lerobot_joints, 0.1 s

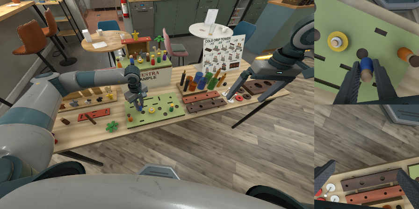R joints 91 65 -74 122 100 -104 59, 479 -353 280, 0 0 -100, 0 100 0, 128. L joints 72 39 -83 117 -105 92 -51, 516 165 74, 0 0 -100, -79 61 0, 27. Torso joints 662. Base. Camera 129 7 639, 60 7 -80, 11 -99 0
{"right_j1.pos": 91.4, "right_j2.pos": 64.8, "right_j3.pos": -73.7, "right_j4.pos": 122.5, "right_j5.pos": 100.0, "right_j6.pos": -104.4, "right_j7.pos": 59.1, "right_grip.pos": 100, "left_j1.pos": 71.9, "left_j2.pos": 39.4, "left_j3.pos": -83.4, "left_j4.pos": 117.2, "left_j5.pos": -104.7, "left_j6.pos": 91.8, "left_j7.pos": -51.1, "left_grip.pos": 21, "t1.pos": 662.0, "forward.pos": 0.0, "left.pos": 0.0, "turn_left.pos": 0.0}

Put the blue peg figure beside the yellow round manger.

{"right_j1.pos": 91.4, "right_j2.pos": 64.8, "right_j3.pos": -73.7, "right_j4.pos": 122.5, "right_j5.pos": 100.0, "right_j6.pos": -104.3, "right_j7.pos": 59.1, "right_grip.pos": 100, "left_j1.pos": 71.2, "left_j2.pos": 37.3, "left_j3.pos": -84.8, "left_j4.pos": 116.6, "left_j5.pos": -106.2, "left_j6.pos": 90.7, "left_j7.pos": -49.4, "left_grip.pos": 13, "t1.pos": 662.2, "forward.pos": 0.0, "left.pos": 0.0, "turn_left.pos": 0.0}
